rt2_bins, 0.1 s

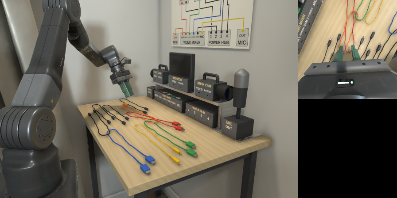R 448 410 106, 29 -36 -89, -78 -63 0, 26. Base. Camera 207 -629 375, 30 91 -27, 95 -32 -3

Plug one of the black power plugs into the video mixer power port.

0 144 139 124 129 128 108 195 128 128 128
